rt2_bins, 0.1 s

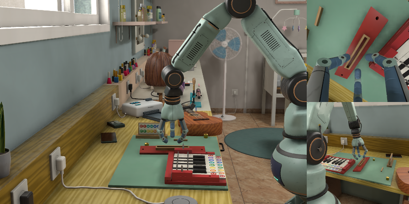R 425 -33 75, 0 -17 -99, -4 98 -17, 43, tips 0 -30 146, 26 15 146, -25 14 146. Base. Camera 371 1483 521, 8 -98 -20, -100 -8 -1

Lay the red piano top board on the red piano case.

0 128 127 126 128 128 128 178 128 128 128 128 128 128 128 128 128 128 128 128
